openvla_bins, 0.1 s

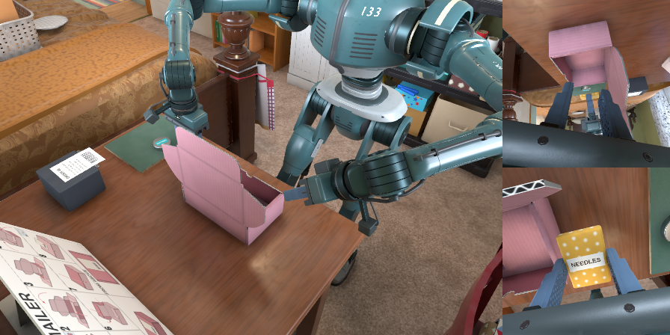R -158 -56 955, 0 71 70, -76 -46 47, 51. L 92 51 728, -54 20 82, -81 15 -57, 33. Base. Camera 724, 0 -73 -68

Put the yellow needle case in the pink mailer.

142 140 117 128 128 128 111 128 128 128 128 128 128 77 128 128 128
